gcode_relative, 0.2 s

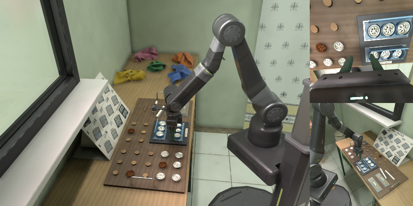R 272 377 80, 0 0 -100, 81 -58 0, 52. Base. Camera -664 884 938, 77 -35 -53, -44 -90 -5

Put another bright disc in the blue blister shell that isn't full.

G91 G1 X-24.1 Y33.8 Z-4.3
